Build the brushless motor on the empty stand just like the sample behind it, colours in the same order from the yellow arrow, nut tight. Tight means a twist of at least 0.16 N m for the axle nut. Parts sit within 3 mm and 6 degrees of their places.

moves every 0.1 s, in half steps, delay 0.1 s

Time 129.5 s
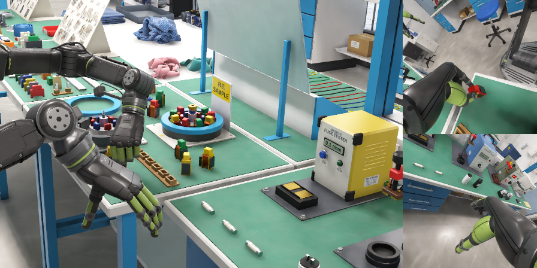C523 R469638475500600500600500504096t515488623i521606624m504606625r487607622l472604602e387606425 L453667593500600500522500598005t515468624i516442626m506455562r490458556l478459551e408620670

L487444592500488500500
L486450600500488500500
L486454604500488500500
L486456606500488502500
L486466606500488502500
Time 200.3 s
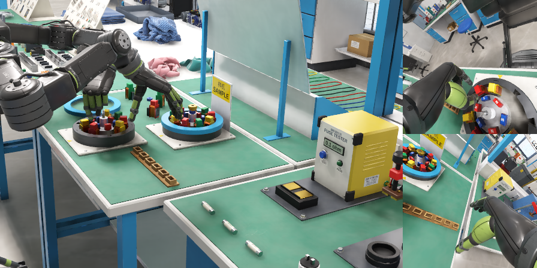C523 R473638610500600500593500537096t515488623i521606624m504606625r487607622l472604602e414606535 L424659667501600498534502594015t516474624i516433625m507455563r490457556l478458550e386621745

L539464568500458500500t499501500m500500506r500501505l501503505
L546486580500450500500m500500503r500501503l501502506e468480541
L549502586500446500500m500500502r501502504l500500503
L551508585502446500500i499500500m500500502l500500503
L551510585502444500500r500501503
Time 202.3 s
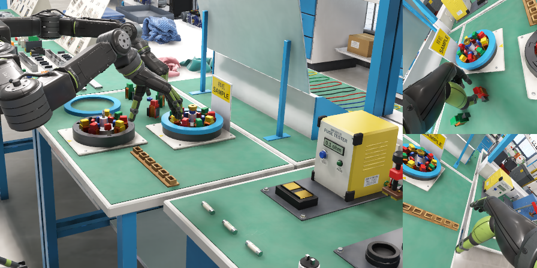C523 R473638610500600500593500537096t515488623i521606624m504606625r487607622l472604602e414606535 L465664729500600500413500550016t515475624i515431626m506456574r490460566l479461559e371616761

L496518504500498500500
L498526502t500501500
L498526500
L498516500
hold
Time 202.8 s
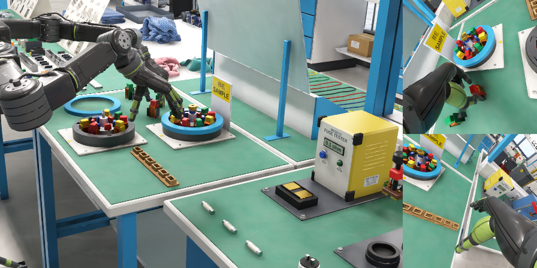C523 R473638610500600500593500537096t515488623i521606624m504606625r487607622l472604602e414606535 L465670729500600500413500549018t515476624i515430626m506456574r490460566l479461559e371619761

L498498500
hold
Lt500495500i500506500
hold
Li500506500
Lt500496500i501506500
Lt500496500i501506500
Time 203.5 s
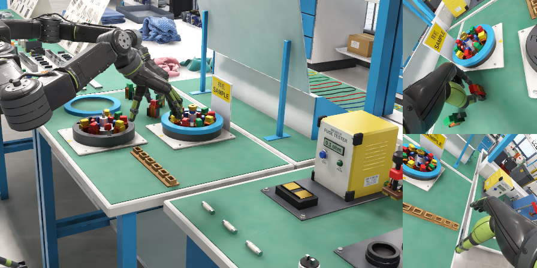C523 R473638610500600500593500537096t515488623i521606624m504606625r487607622l472604602e414606535 L465670729500600500413500549011t515472624i515435626m506456574r490460566l479461559e371619761

Lt500499500i500502499
Lt500497499i500506498
L496498500t501492498i501509497m500500497r500500498l500500498
Lt501489497i502512497r500500497
Lt501489497m500500497l501500497
Lt501488497i502512497m500500497r500500497
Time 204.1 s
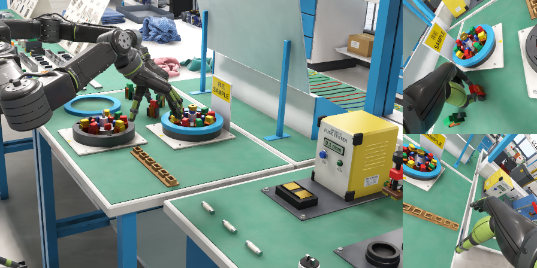C523 R473638610500600500593500537096t515488623i521606624m504606625r487607622l472604602e414606535 L465670729500600500413500549009t515471624i515438625m506456572r490460564l479461558e371619761

Lm500500497r500500497l501500498
Lm500500497l500500498
L496494500m500500497r500500497l500500498
L492476497500502500500
L485454489500504500500m500500497r500499497l500499498
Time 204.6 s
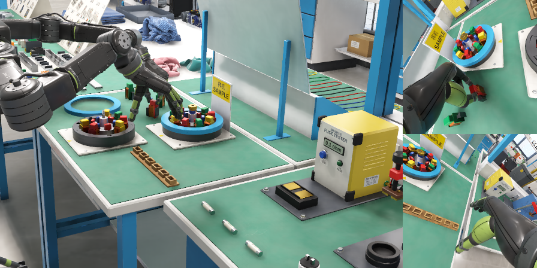C523 R473638610500600500593500537096t515488623i521606624m504606625r487607622l472604602e414606535 L464669729500600500413500550009t515471624i516439626m506456567r491460559l479461554e371618761

L465444473500508500500e482466518
L445446455500512500500m500500497l500499498
L432450442500516500500
L425454437498518500500m500499498r499499499l500499499
L423456437498518500500
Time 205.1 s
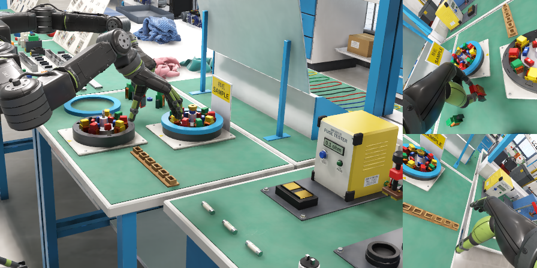C523 R473638610500600500593500537096t515488623i521606624m504606625r487607622l472604602e413606535 L452657719500600500419500558009t515471624i516439626m506456564r491459557l479459552e365612766

L424456439500518502500
L423458437500518502500r500499499l500499499e481474512
L423464435498520500500
L421476433498520500500
L421492435500518502500
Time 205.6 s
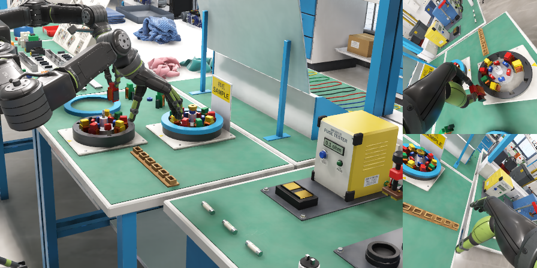C523 R473638610500600500593500537096t515488623i521606624m504606625r487607622l472604602e414606535 L431647702501600500430500571009t515471624i516439626m506455563r490458556l478458551e359607770

L437520448500514502500
L456542464498512500500
L474550480
L489546493e500520498
L496528498
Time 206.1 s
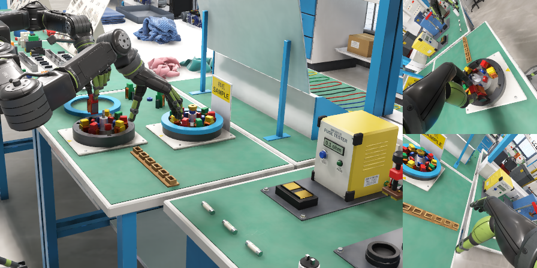C523 R473638610500600500593500537096t515488623i521606624m504606625r487607622l472604602e414606535 L419656692500600500438500578009t515471624i516439626m506455563r490458556l478458551e357611771

hold
hold
hold
L500500502498500502500
L502506502496500502500
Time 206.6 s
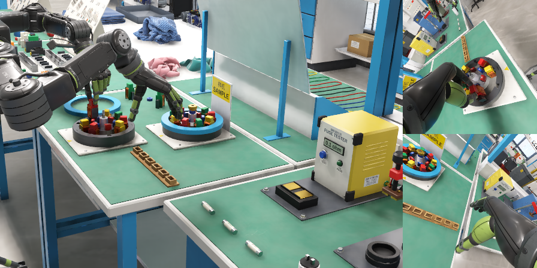C523 R473638610500600500593500537096t515488623i521606624m504606625r487607622l472604602e414606535 L419658692500600500438500578009t515471624i516439626m506455563r490458556l478458551e357613771

L500512500
L498516500
L496522500
L496528500t502488497r500499500
L498528502
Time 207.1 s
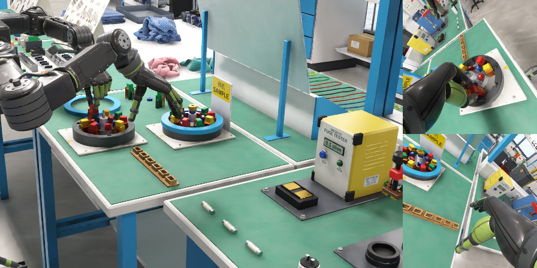C523 R473638610500600500593500537096t515488623i521606624m504606625r487607622l472604602e414606535 L419663692499600498438501578009t515471624i516439626m506455563r490458556l478458551e357615771

L498524502
L498514500
hold
hold
L496498502t501491498i501508497
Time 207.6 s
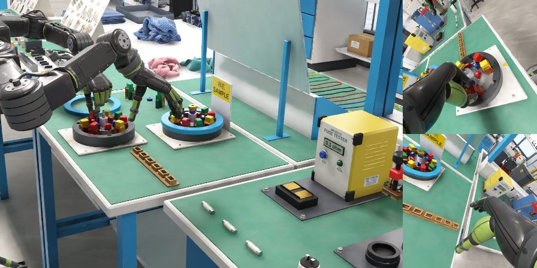C523 R473638610500600500593500537096t515488623i521606624m504606625r487607622l472604602e414606535 L419668692499600498437501578009t516471624i516439626m506455563r490457556l478458551e356618771

L494496503t500497499i500503499
L494490503t500501500i500499500
L496482502500498500500t500503500i500497500
L499466506500496500500t500505500i500495500
L502454516500492500500t500506500i500492499m500502503r500502504l500502503
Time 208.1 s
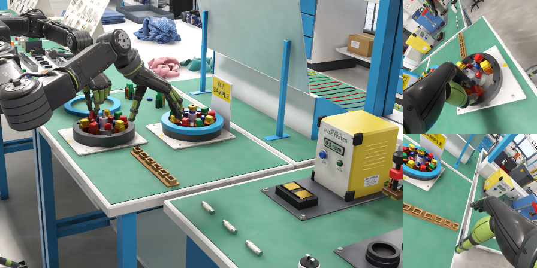C523 R473638610500600500593500537096t515488623i521606624m504606625r487607622l472604602e414606535 L419665692499600498437501577012t516473624i516436626m506455563r490457556l478458551e356618771

L506460540500480500500t499502500i499495500m500501504r500501504l500501503
L511474567500464500500m500502508r500502507l501502506e462478518
L517488591500452500500m500501507l500501504e450482521
L518498603500446500500t500499500i500501500m500500506r500500504l500500503
L521502608502442500500r500500502l500500502
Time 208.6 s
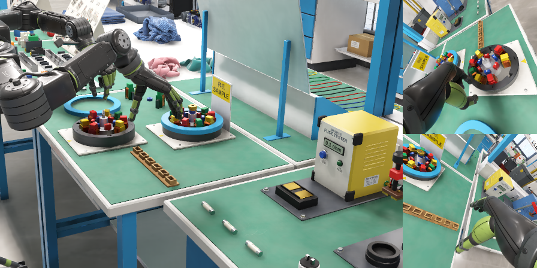C523 R473638610500600500593500537096t515488623i521606624m504606625r487607622l472604602e414606535 L423658708499600498417501556017t515476624i515430626m507457571r490459563l478460557e348612775

L521502606502442500500m500500502r500500502
L521502606502442500500m500500502
L521502608502442500500l500500501
L521502606502444500500r500500501
L521502606502444500500
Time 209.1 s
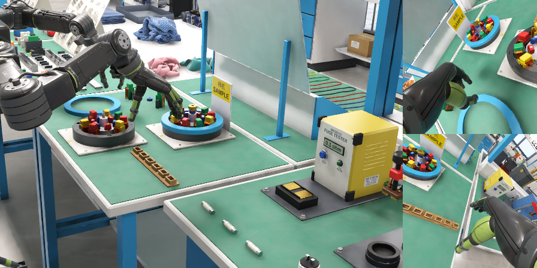C523 R473638610500600500593500537096t515488623i521606624m504606625r487607622l472604602e414606535 L430659737500600498400500505017t515475624i515431626m507457574r490459565l478460558e339612778

L521502606502442500500l501501501e504492500
L521502606502442500500
L521502606502444500500
L518508599502446500500
L514516577502458500500
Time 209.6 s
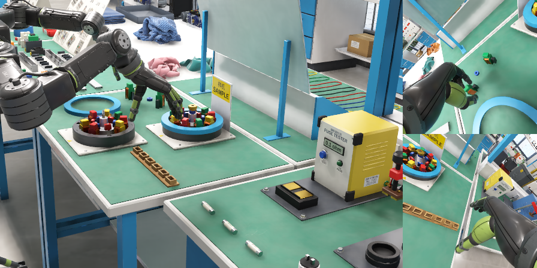C523 R473638610500600500593500537096t515488623i521606624m504606625r487607622l472604602e414606535 L437661766500600499412499453017t515475624i515431626m507457574r490459566l479461560e340611777

L509524549502472500500
L504516524502486500500
hold
L498498500
hold
L498502500t500501500i500500499
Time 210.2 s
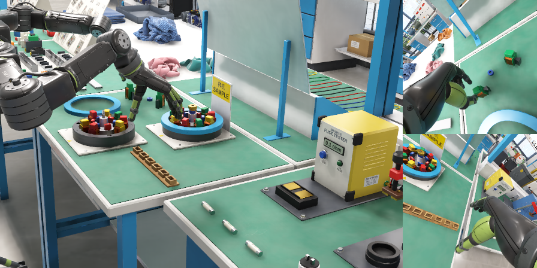C523 R473638610500600500593500537096t515488623i521606624m504606625r487607622l472604602e414606535 L439664775500600500422500438017t515475624i515431626m507457574r490459566l479461560e343613776

L500510500
L500520500500498502500i500499500
L500524500
L500524500
L498516500
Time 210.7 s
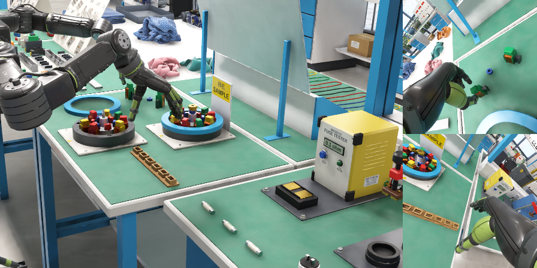C523 R473638610500600500593500537096t515488623i521606624m504606625r487607622l472604602e414606535 L440668775499600500422499437018t515476624i515430625m507457575r490459566l479461560e344615776

hold
hold
hold
Lt500495500i500506500
L498498500
Lt500495500i500506500
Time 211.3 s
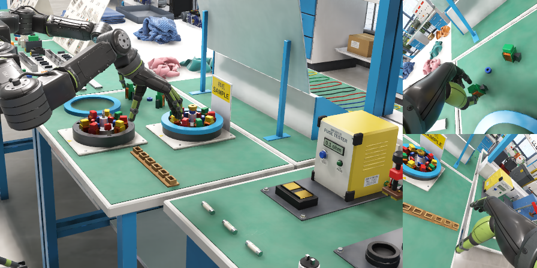C523 R473638610500600500593500537096t515488623i521606624m504606625r487607622l472604602e414606535 L440671775499600500422499437017t515476624i515431626m507457574r490459566l479461560e344616776

Lt500495500i500506500
Lt500496500i500506500
Lt500496500i501506500
Lt500496500i501503500
Lt500499500i501503499
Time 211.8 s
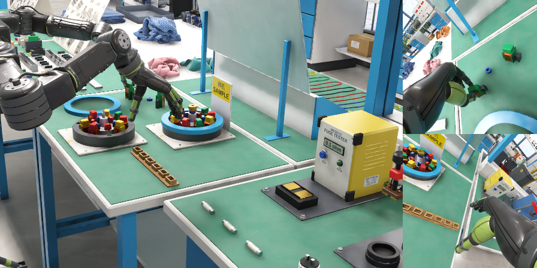C523 R473638610500600500593500537096t515488623i521606624m504606625r487607622l472604602e414606535 L440671775499600500422499437006t515469625i515439626m507457575r490459566l479461560e344616776

Lt500495499i501507498m500500499r500500499l500500499
Lt501491497i502512496m500500497r500500497l500500498
Lt501488496i502513496l501500497
Lm500500497r500500497
Li501513496m500500497r500500497l501499497
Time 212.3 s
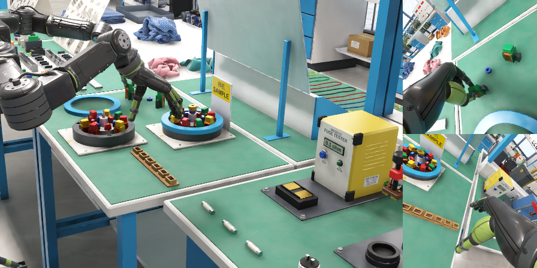C523 R473638610500600500593500537096t515488623i521606624m504606625r487607622l472604602e414606535 L440671775499600500422499437004t515467624i516441626m507457572r490459564l479461558e344616776

Lt501488497m500500497
Lm500500497r500500497l500500498
Lm500500497r500500497l500500498
hold
L498486496m500500497r499499497l500499498
